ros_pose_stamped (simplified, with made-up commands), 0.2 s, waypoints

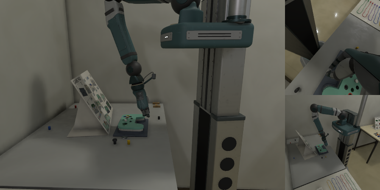R 196 -123 855, -30 -49 -82, 8 84 -54, 1, tips 15 36 125, 16 58 125, 7 45 65. Base. Camera 312 833 1178, -9 -97 -23, -100 9 -1
pose: {position: {x: 0.1959, y: -0.1227, z: 0.8548}, orientation: {x: -0.082, y: -0.950, z: 0.270, w: 0.136}}
gripper: {position: 0.0005}
thumb: {thumb_x: 0.0150, thumb_y: 0.0361, thumb_z: 0.1246}
index: {index_x: 0.0160, index_y: 0.0581, index_z: 0.1255}
middle: {middle_x: 0.0065, middle_y: 0.0450, middle_z: 0.0646}
base: {forward: 0.0000, left: 0.0000, turn_left: 0.000}

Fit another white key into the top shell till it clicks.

pose: {position: {x: 0.2109, y: -0.1272, z: 0.8580}, orientation: {x: -0.211, y: -0.925, z: 0.293, w: 0.123}}
gripper: {position: 0.0000}
thumb: {thumb_x: 0.0165, thumb_y: 0.0471, thumb_z: 0.1211}
index: {index_x: 0.0172, index_y: 0.0488, index_z: 0.1226}
middle: {middle_x: 0.0065, middle_y: 0.0449, middle_z: 0.0628}
base: {forward: 0.0002, left: 0.0000, turn_left: 0.000}
